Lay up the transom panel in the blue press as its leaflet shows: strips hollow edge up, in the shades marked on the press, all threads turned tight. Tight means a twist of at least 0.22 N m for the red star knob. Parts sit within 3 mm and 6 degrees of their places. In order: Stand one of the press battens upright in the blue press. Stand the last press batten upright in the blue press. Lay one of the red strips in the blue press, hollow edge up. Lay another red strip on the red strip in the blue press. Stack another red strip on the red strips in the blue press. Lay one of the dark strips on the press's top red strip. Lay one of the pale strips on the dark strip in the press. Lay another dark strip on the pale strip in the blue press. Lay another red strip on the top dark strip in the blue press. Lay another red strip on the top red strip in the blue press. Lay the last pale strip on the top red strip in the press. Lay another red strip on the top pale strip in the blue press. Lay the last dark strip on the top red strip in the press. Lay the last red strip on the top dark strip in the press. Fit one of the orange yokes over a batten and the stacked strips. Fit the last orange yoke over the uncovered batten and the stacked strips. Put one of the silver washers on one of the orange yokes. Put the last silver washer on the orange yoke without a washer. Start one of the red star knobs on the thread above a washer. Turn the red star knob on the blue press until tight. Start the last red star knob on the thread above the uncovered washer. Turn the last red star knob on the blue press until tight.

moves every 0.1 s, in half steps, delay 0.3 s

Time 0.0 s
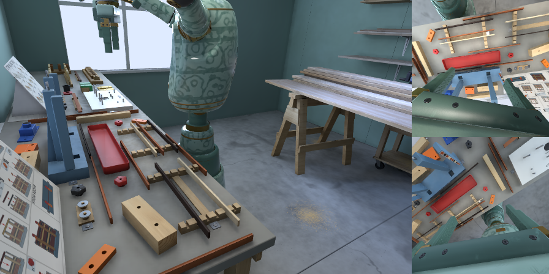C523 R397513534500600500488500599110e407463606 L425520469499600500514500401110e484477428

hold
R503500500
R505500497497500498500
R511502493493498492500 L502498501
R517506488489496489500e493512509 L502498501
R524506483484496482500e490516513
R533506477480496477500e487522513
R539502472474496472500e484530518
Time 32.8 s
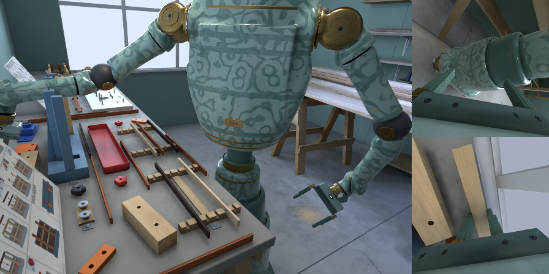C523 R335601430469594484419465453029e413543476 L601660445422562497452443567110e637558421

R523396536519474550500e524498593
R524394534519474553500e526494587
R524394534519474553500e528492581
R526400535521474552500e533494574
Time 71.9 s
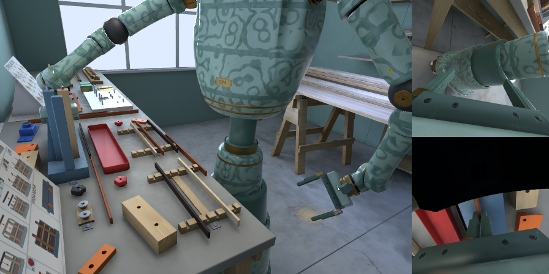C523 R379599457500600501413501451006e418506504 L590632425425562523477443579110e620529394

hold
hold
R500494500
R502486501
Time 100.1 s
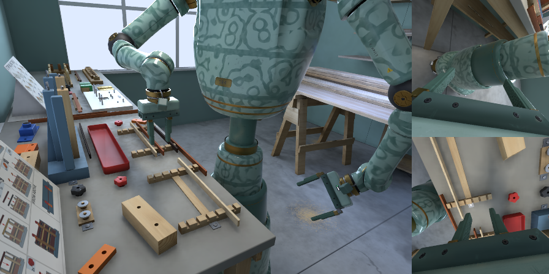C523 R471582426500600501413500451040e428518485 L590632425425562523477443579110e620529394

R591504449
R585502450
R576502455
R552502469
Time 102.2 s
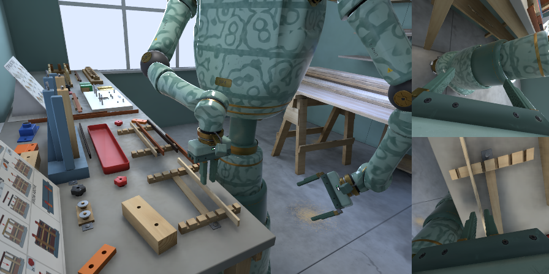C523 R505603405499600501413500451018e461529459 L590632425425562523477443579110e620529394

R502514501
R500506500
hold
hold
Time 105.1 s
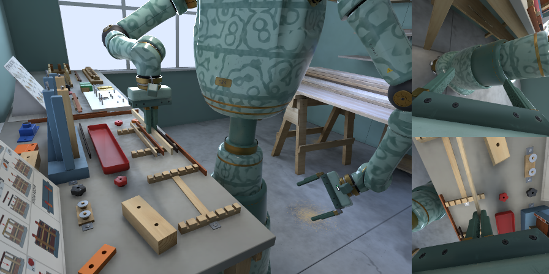C523 R461571425500600500413500451005e424512484 L590632425425562523477443579110e620529394

R411450542
R411452545
R410452547
R410452547
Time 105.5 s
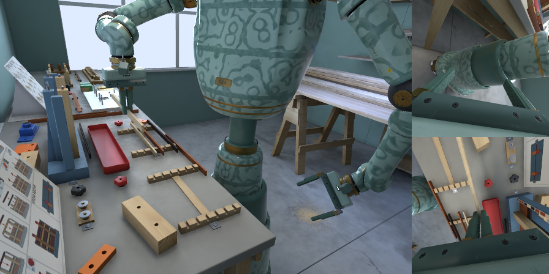C523 R442560433500600501413500451005e416501498 L590632425425562523477443579110e620529394

R411452545
R411452545
R413452543
R411452545
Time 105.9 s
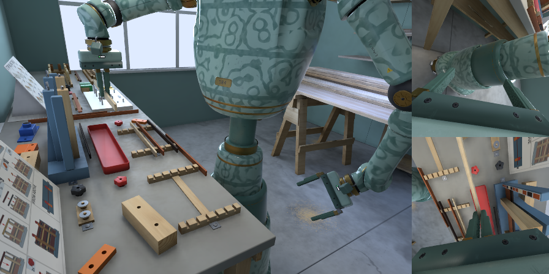C523 R423550442500600501413500451005e413491512 L590632425425562523477443579110e620529394

R410454544
R408464537
R407478528
R408494520
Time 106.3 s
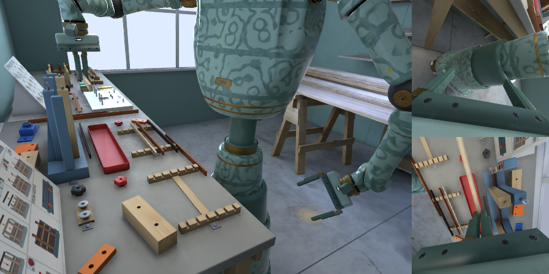C523 R404540452501600501413501451005e413483522 L590632425425562523477443579110e620529394

R417508511499502502500
R448526502497500500500
R476536499494500498500
R494536498
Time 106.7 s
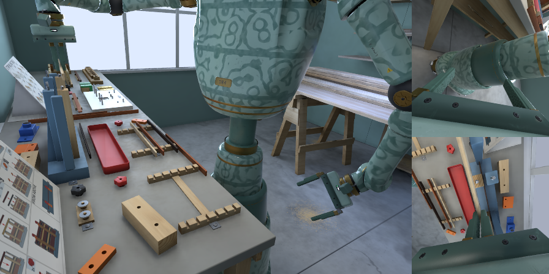C523 R385536457501600501413501451005e413481524 L590632425425562523477443579110e620529394

R500530500497500500500
R499522502
R498516503
R498512506502500501500
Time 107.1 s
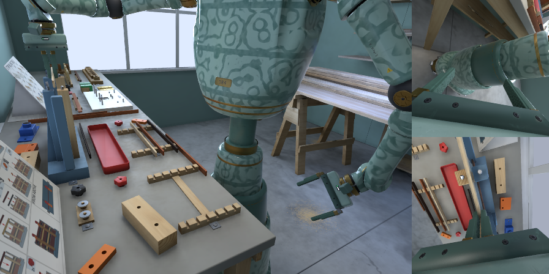C523 R380543457503600497413501451005e413484522 L590632425425562523477443579110e620529394

R497512508503500502500
R497514508504500501500
R495514509504500501500
R495510509503500502500
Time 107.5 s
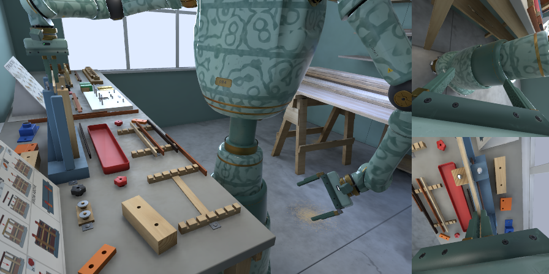C523 R379546457501600498413500451005e413485522 L590632425425562523477443579110e621529394

R495506509
R495504509
hold
hold
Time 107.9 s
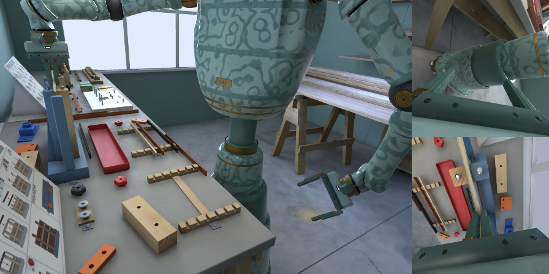C523 R379548457500600501413500451005e413486521 L590632425425562523477443579110e621529394

R495502509
R497502508
R500504503
R500512500
R501536498
R501564498
R501582498
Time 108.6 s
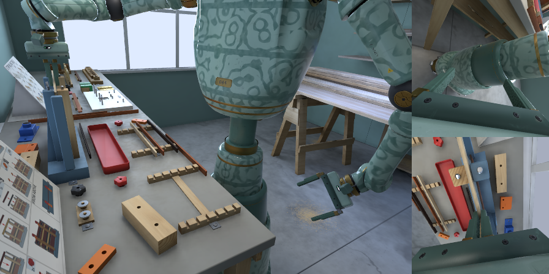C523 R380548457500600501413500451005e413486521 L590632425425562523477443579110e620529394

R501586498
R502588501
R502588501
R500576500
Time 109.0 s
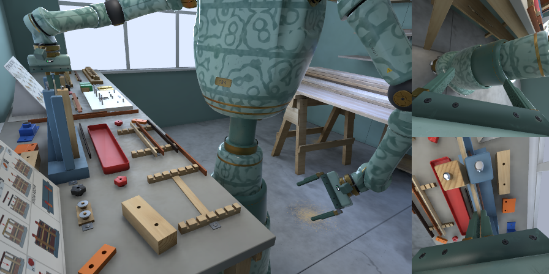C523 R380560457501600501413501451005e414491518 L590632425425562523477443579110e620529394

R500562500
R503542500
R503526500
R500514500
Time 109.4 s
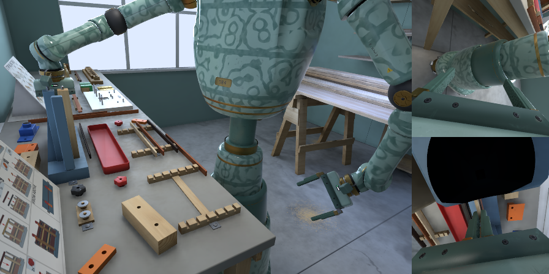C523 R380578457500600501413501451005e416499514 L590632425425562523477443579110e620529394

R500508500
R500504500
hold
hold
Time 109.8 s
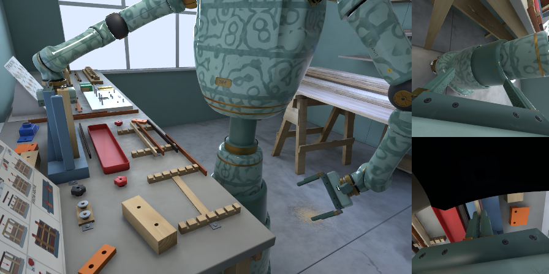C523 R380584457500600500413500451005e417502512 L590632425425562523477443579110e620529394

R500500500500500500500
hold
hold
hold
